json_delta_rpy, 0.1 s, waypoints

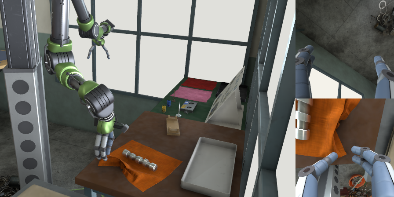R 198 -399 52, -6 -11 -99, -49 -86 13, 30, tips 0 -25 146, 12 23 147, -12 23 147. L 254 741 164, 0 0 -100, -100 0 0, 126, tips 0 75 145, 12 -74 147, -12 -74 147. Base. Camera 125 -1246 593, 24 90 -35, 97 -24 5

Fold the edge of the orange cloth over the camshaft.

{"right": {"position": {"x": 17.2, "y": 4.6, "z": 6.0}, "rotation": {"roll": 1.9, "pitch": -0.7, "yaw": -1.0}, "thumb": {"thumb_x": 0.0, "thumb_y": 0.8, "thumb_z": -0.4}, "index": {"index_x": 0.0, "index_y": 0.5, "index_z": -0.7}, "middle": {"middle_x": 0.0, "middle_y": -0.6, "middle_z": -0.2}}, "left": {"position": {"x": 0.0, "y": -0.3, "z": 0.3}, "rotation": {"roll": 0.1, "pitch": -0.1, "yaw": 0.0}}, "base": {"forward": 0.0, "left": 0.1, "turn_left": 0.1}}
